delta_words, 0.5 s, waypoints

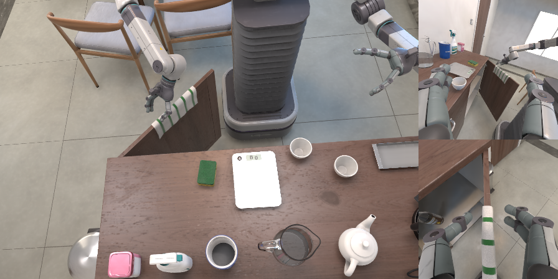R -322 1124 647, -45 74 -49, -74 0 67, 56, tips 0 -37 145, 12 36 146, -12 36 146. L 451 874 632, -97 8 -24, -25 -20 95, 126, tips 0 75 145, 12 -74 147, -12 -74 147. Camera 1971, -8 91 42, 100 8 0

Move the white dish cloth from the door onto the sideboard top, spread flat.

R left 3 down 15 near 3 open 1t500499500i500501500m500501500 L right 0 tipaway 0
